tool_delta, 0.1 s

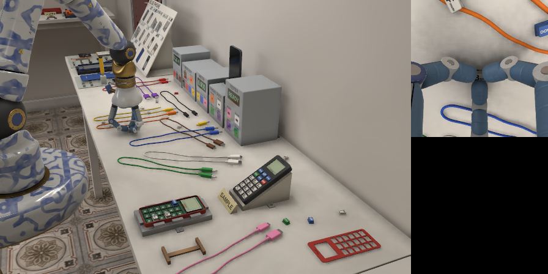R -235 561 1163, 0 100 0, 95 0 30, 8, tips 0 -12 132, 11 6 132, -10 6 133. Base. Camera 567, 0 45 89, 100 0 0

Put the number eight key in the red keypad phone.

R486500487500500508492t500508495i489494492m511494492
